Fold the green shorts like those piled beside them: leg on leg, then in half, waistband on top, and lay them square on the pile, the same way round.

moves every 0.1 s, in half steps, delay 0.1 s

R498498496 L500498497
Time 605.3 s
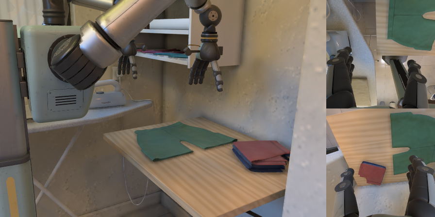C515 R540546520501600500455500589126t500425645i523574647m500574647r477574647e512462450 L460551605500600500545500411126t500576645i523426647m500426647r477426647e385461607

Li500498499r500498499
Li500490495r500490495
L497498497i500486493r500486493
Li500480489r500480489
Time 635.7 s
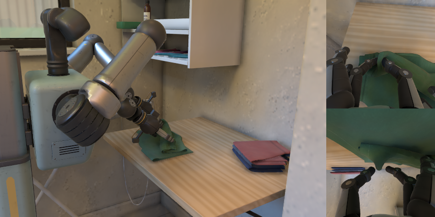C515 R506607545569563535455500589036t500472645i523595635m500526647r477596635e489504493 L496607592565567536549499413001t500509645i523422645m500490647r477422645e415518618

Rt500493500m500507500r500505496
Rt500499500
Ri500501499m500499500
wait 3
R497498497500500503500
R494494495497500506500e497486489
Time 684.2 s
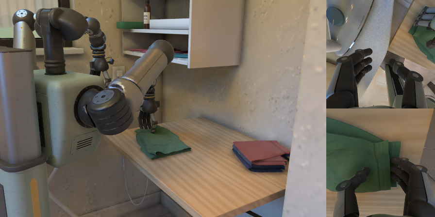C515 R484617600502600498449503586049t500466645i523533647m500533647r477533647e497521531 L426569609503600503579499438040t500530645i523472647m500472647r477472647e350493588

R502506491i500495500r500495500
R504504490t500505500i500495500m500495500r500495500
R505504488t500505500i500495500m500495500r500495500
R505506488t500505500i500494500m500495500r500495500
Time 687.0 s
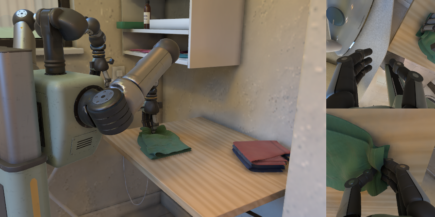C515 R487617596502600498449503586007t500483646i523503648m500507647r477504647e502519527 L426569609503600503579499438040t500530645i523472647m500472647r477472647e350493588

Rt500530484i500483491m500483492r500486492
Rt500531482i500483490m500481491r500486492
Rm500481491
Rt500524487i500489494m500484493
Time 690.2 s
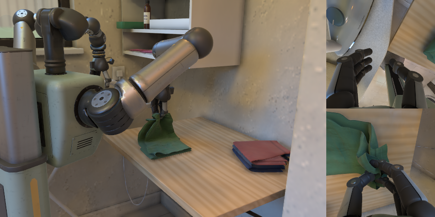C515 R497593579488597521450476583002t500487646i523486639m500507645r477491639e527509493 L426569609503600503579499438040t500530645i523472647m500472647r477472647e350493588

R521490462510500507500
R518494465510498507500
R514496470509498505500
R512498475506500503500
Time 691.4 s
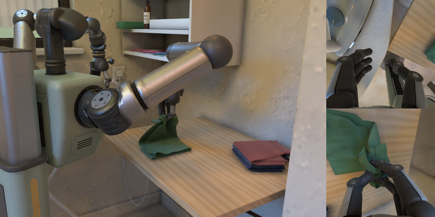C515 R503591568482593532451463579002t500487646i523485639m500507645r477490639e537514472 L426569609503600503579500438040t500530645i523472647m500472647r477472647e350493588

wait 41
R501496493500502500500
R507494487501502501500
R511496480506500503500
R512500475507500504500
R513504471507500504500
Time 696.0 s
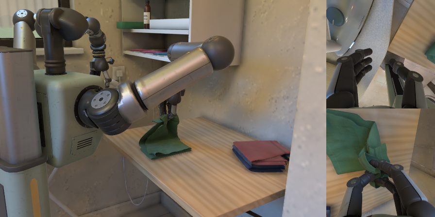C515 R505590566481592534452461579002t500487646i523485639m500507645r477490639e538516469 L426570609503600503579499438040t500530645i523472647m500472647r477472647e350493588

R516508468509500505500
R519510468510500507500
R519512468510500507500
R516514468510500507500
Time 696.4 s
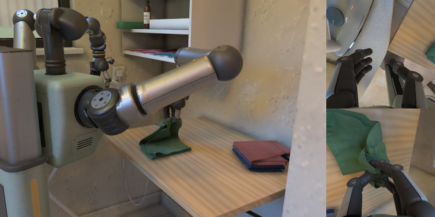C515 R508592560477589540454454576002t500487646i523485639m500507645r477490639e542522457 L426569609503600503579499438040t500530645i523472647m500472647r477472647e350493588

R516518468510500507500
R516520471510500507500
R514520473510500507500
R512522475509500505500
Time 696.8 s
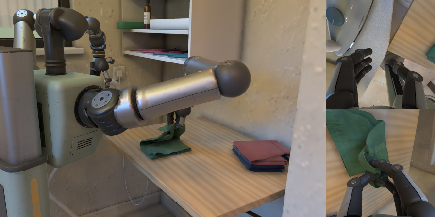C515 R512596553473584547456446572002t500487646i523485639m500507645r477490639e544531445 L426569609503600503579499438040t500530645i523472647m500472647r477472647e350493588

R510524477512500505500
R509526481512500505500
R506524484509500505500
R507524487507500504500
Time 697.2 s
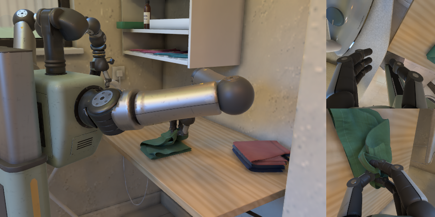C515 R515601549469579553459439567002t500487646i523485639m500507645r477490639e544539435 L426569609503600503579500438040t500530645i523472647m500472647r477472647e350493588

R504520490507500504500
R502516491507500504500
R503512494506500503500
hold
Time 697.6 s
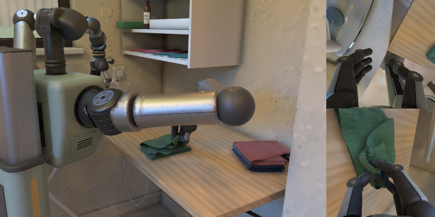C515 R516606547467575557461434564002t500487646i523485639m500507645r477490639e543545430 L426569609503600503579500438040t500530645i523472647m500472647r477472647e350493588

hold
R497498500
hold
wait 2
R497498500e501494501
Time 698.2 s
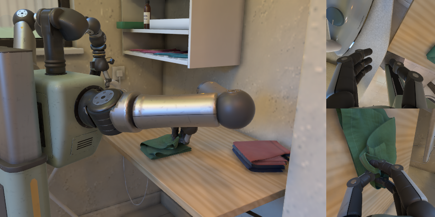C515 R517607546466574558461433563002t500487646i523485639m500507645r477490639e543546429 L426569609503600503579500438040t500530645i523472647m500472647r477472647e350493588

R496498502e500490506
hold
hold
hold
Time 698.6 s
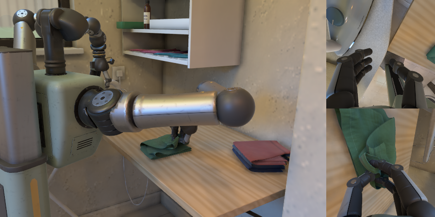C515 R516607547466574558461433563002t500487646i523485639m500507645r477490639e543544429 L426569609503600503579500438040t500530645i523472647m500472647r477472647e350493588

R499498499506500505500
R499498499512500508500
R500500497517500511500
R500500497522500512500
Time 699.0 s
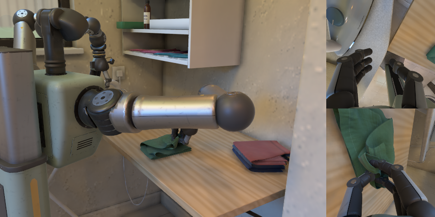C515 R516607547463569562464428559002t500487646i523485639m500507645r477490639e542547427 L426569609503600503579500438040t500530645i523472647m500472647r477472647e350493588

R499502499523500513500
R497502500525500515500
R499500499523500513500
R499500499523500513500
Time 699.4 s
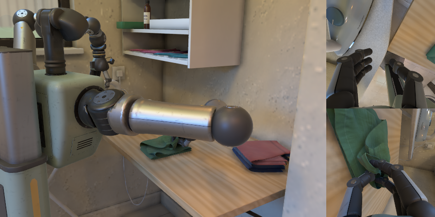C515 R516608547457554573472416546002t500487646i523485639m500507645r477490639e539553420 L426569609503600503579500438040t500530645i523472647m500472647r477472647e350493588

R499500499519500512500
R497502497514498508500
R499500499509500505500
hold
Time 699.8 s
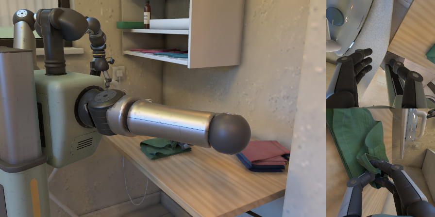C515 R516608547453541578478409535002t500487646i523485639m500507645r477489639e537557416 L426569609503600503579500438040t500530645i523472647m500472647r477472647e350493588

R497498500500500500500
hold
Rt500504499i500503501m500497500r500504502
Rt500501499i500524508m500504503r500526509
R497498500500500497500t500497499i500534509m500509503r500530509
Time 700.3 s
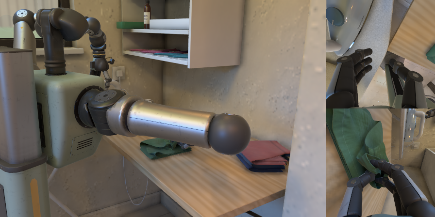C515 R516608547453540578479408534003t500487646i523487639m500507645r477492640e537557416 L426569609503600503579500438040t500530645i523472647m500472647r477472647e350493588

Rt500492499i500531506m500513502r500523505
Rt500488499i500520502m500513500r500514501
R503498494t500488500i500512500m500511499r500510500
R507496487499500499500t500488500i500510500m500510499r500510500
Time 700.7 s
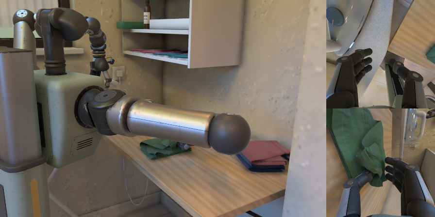C515 R516608547453541578478409534023t500480645i523520647m500520647r477519647e537557416 L426569609503600503579500438040t500530645i523472647m500472647r477472647e350493588

R512496478496500499500t500489500i500509499m500509499r500510499
R513494471494500497500i500507500
R516494468493500496500i500504500r500504500
R517494467491500495500
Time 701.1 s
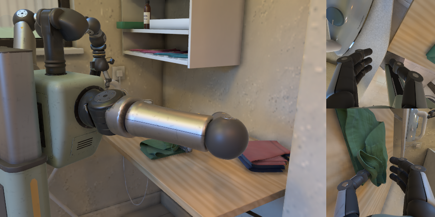C515 R519607542454544577477410537044t500468645i523530647m500530646r477530646e535558412 L426569609503600503579500438040t500530645i523472647m500472647r477472647e350493588

R519492468490500493500
R519490468488500492500
R517488467487498491500
R517486467484498491500
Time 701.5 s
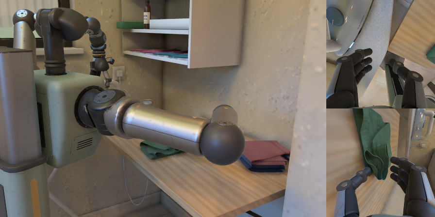C515 R523606535456552573472415544046t500467645i523531647m500531646r477531647e532560408 L426569609503600503579500438040t500530645i523472647m500472647r477472647e350493588

R519484468483500489500
R514484470481500488500
R512482473481500488500
R509480476480500489500
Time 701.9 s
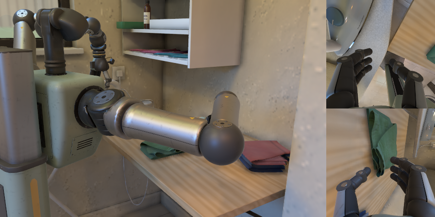C515 R528603527461565566465424555046t500467645i523531647m500531646r477531647e531559407 L426569609503600503579500438040t500530645i523472647m500472647r477472647e350493588

R508478477480500489500
R505476477481500488500
R502474480483500489500
R499474483483500489500
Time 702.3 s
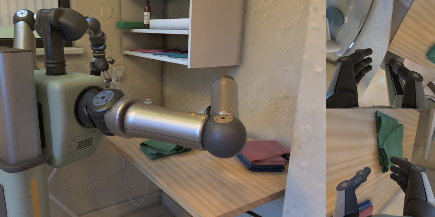C515 R530599522467576556460435565046t500467645i523531647m500531646r477531647e533556410 L426569609503600503579500438040t500530645i523472647m500472647r477472647e350493588

R498474485483500489500
R497476486484500491500
R497478489487500493500
R497482492490498493500
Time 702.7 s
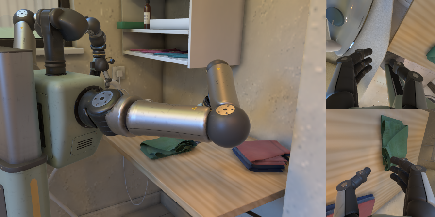C515 R530594519473584547456446572046t500467645i523531647m500531646r477531647e536552414 L426569609503600503579500438040t500530645i523472647m500472647r477472647e350493588

R497488494493500496500
hold
R499496499499500499500
hold
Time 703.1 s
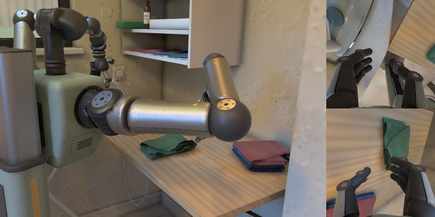C515 R530592518475587543455450574046t500467645i523531647m500531646r477531647e537549417 L426569609503600503579500438040t500530645i523472647m500472647r477472647e350493588

Rm500501500r500501500
R493498505t500496500i500504500m500504500r500504500
R489500512497500497500t500493500i500507500m500507500r500507500
R484500518493500496500i500507500
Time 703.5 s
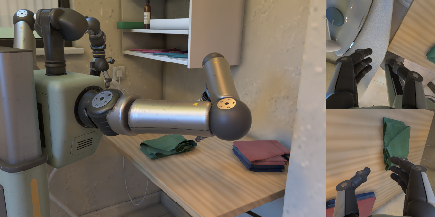C515 R529592518475587542455451574050t500466645i523533647m500533646r477533647e538549417 L426569609503600503579500438040t500530645i523472647m500472647r477472647e350493588

R482498522491500495500
R480498525491498495500r500502500
R477498528490498493500
R477500531490500493500e512458552
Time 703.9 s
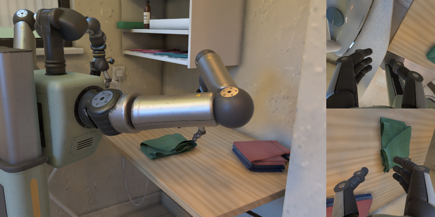C515 R526592523478591536452458577059t500461645i523538647m500537646r477538647e540544424 L426569609503600503579500438040t500530645i523472647m500472647r477472647e350493588

R474500534488500492500e509448555
R474500534488500492500e505446559
R472500537487500491500e501440566
R473500538487500491500e494436574
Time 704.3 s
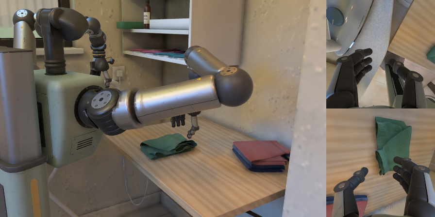C515 R521593531484595528450468580060t500460645i523538647m500538646r477538647e542533437 L426569609503600503579500438040t500530645i523472647m500472647r477472647e350493588

R472500539486500492500e489434577
R470502538486500492500e485442581
R470502541485500489500e481446586
R470506541485500489500e472446589
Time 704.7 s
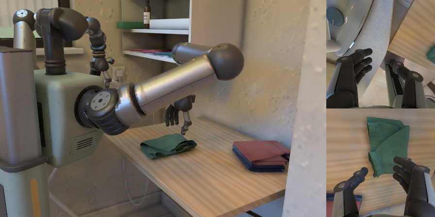C515 R515593540490598517448480583060t500460645i523538647m500538646r477538647e540519453 L426569609503600503579500438040t500530645i523472647m500472647r477472647e350493588

R470508541484500491500e467450592
R470508541484500491500
R470510541485500489500
R470514538487500491500
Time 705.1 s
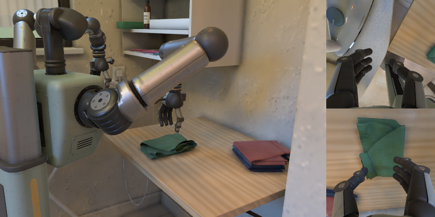C515 R509595549498600505447495585060t500460645i523538647m500538646r477538647e533509473 L426569609503600503579500438040t500530645i523472647m500472647r477472647e350492588

R473516535488500492500e461484578
R477516531488500492500e453478568
R481518526490500493500e456484563
R482522522491500495500e467498557
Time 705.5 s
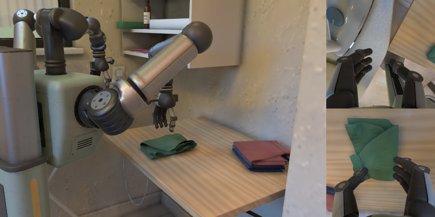C515 R503599556504600495447506585060t500460645i523538647m500538646r477538647e525505490 L426570609503600503579500438040t500530645i523472647m500472647r477472647e350493588

R485526519493500496500e478510550
R489530515493500496500e482516546
R491532513496500496500e485516540
R492530509497500497500
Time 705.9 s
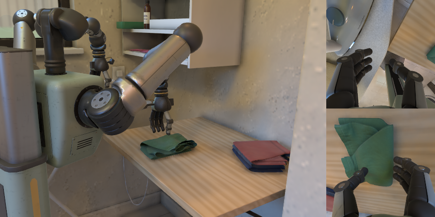C515 R501605561507599489448513584060t500460645i523538647m500538646r477538647e518506502 L426570609503600503579500438040t500530645i523472647m500472647r477472647e350493588

R493526507497500497500
R496518504
hold
hold
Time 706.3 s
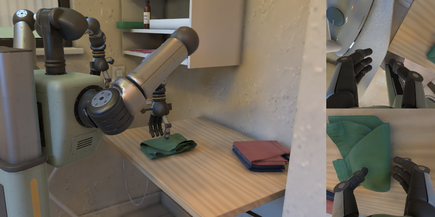C515 R499610563509599487448516584060t500460645i523538647m500538646r477538647e516509507 L426570609503600503579499438040t500530645i523472647m500472647r477472647e350493588

hold
hold
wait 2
R501500496
hold
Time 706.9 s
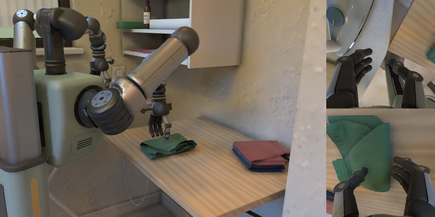C515 R499610563509599487448516584060t500460645i523538647m500538646r477538647e517509507 L426569609503600503579499438040t500530645i523472647m500472647r477472647e350493588

hold
hold
R500502500
R497508503
R497512503
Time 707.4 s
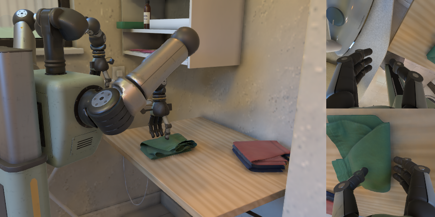C515 R500611563509599487448516584060t500460645i523538647m500538646r477538647e517509507 L426569609503600503579499438040t500530645i523472647m500472647r477472647e350493588

R497514503
R497514503
R499512501
R500510497
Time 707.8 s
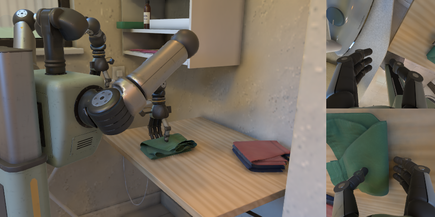C515 R499614564509599487448516584060t500460645i523538647m500538646r477538647e517511509 L426570609503600503579499438040t500530645i523472647m500472647r477472647e350493588

R500508497
R500504497
R500504497
R500504497
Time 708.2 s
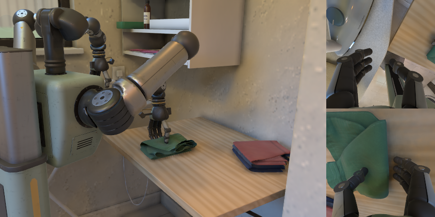C515 R499616564509599487448516584060t500460645i523538647m500538646r477538647e517512510 L426569609503600503579499438040t500530645i523472647m500472647r477472647e350493588

R500504497
R500504497r500501500
hold
hold
R500504497r500502500
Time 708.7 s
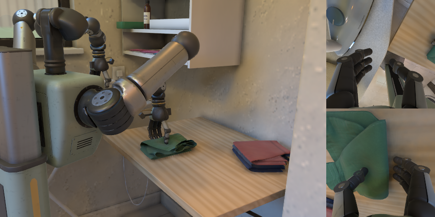C515 R499616564509599488448515584060t500460645i523538646m500538646r477537646e517513510 L426569609503600503579499438040t500530645i523472647m500472647r477472647e350493588

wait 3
Rt500502500i500498500m500498500r500499500
R503504494500500500500t500505500i500495500m500495500r500495500
R504504493500502503500
R504504490502502504500t500505500i500495500m500495500
R504504490503500503500t500505500i500495500m500495500r500496500
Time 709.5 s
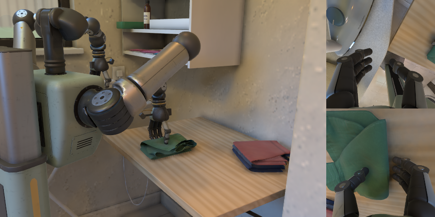C515 R499617564508599488448514585054t500463645i523535646m500534646r477535646e519513509 L426570609503600503579499438040t500530645i523472647m500472647r477472647e350493588

R504504490t500505500i500495500r500496500
R504504490499500499500t500505500i500495500m500496500
R504504490t500505500i500496500m500496500r500496501
R504502490496500499500t500505500i500496500m500496500r500496501
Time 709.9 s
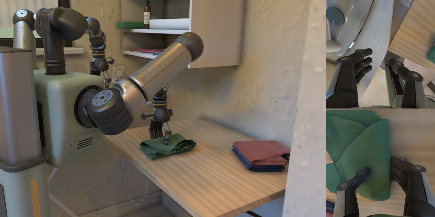C515 R500617562507599490448512585045t500467645i523529646m500530646r477532646e520513507 L426569609503600503579499438040t500530645i523472647m500472647r477472647e350493588

R504504490t500505500i500496500m500496500r500496501
R504504490496500499500t500505500i500496500m500496500r500495500
R504504490t500505500i500496500m500496500
R505504491496500499500t500505500i500496500m500496500r500495500
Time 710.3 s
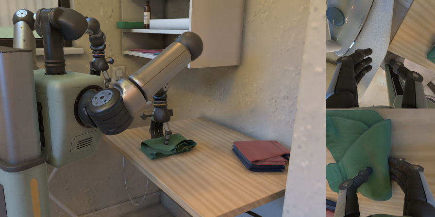C515 R500617561508599488448514584036t500472645i523525646m500526646r477529646e520513507 L426569609503600503579499438040t500530645i523472647m500472647r477472647e350493588

R505504491496500499500t500505500i500495500m500496500
R504504490496502499500t500505500m500496500r500496500
R505504488494502497500t500505500i500495500m500495500r500496500
R505504488t500505500i500495500m500495500r500496501
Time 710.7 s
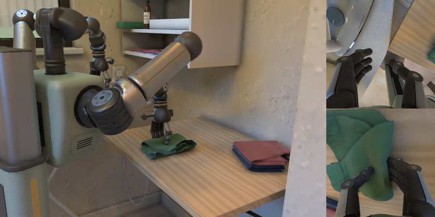C515 R501617560509599486449516584029t500476645i523521647m500523647r477525646e520513508 L426570609503600503579499438040t500530645i523472647m500472647r477472647e350493588

R504502490496500499500t500505500i500495500m500495500r500496501
R504504490496500499500t500506500i500494500m500495500r500496501
R504504490496500499500t500506500i500494500m500494500r500495500
R505504488t500502499i500493499m500494499r500495500
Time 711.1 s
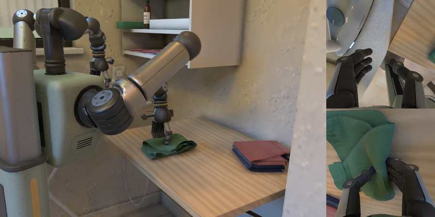C515 R502617559510598484449519584023t500479646i523518647m500520647r477522647e519512509 L426569609503600503579499438040t500530645i523472647m500472647r477472647e350493588

R504504490497500497500t500501499i500493499m500493499r500494500
R504504493i500492499m500493499r500494500
R503504494i500493499m500493499r500494500
Rt500503499i500493499m500493499r500494499
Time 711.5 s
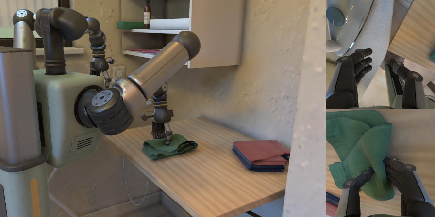C515 R502617558512598482449521583022t500477646i523513648m500517647r477518647e518512509 L426569609503600503579499438040t500530645i523472647m500472647r477472647e350493588

Ri500492499m500493499r500494499
Rt500503499i500492499m500493499r500494499
R501504496i500492499m500498499r500494500
Rt500504499i500491498r500494500
